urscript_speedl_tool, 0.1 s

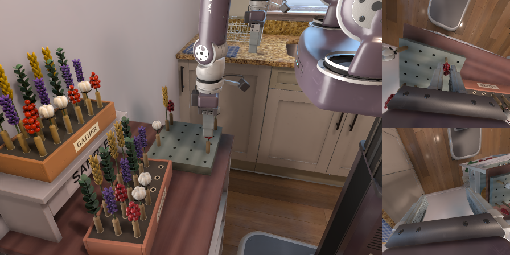R 232 264 971, 0 100 0, -32 0 -95, 94. L 45 399 613, 1 100 -1, -13 -1 -99, 19. Base. Camera 511, 0 54 84, 100 1 0

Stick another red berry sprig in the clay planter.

speedl(in_tool([0.000, 0.000, 0.000, 0.00, 0.00, 0.00]), a=5) # right
rq_move(0) # right
speedl(in_tool([0.001, 0.001, -0.070, 0.00, 0.00, 0.00]), a=5) # left
rq_move(210) # left
set_base([0.000, 0.000, 0.00])
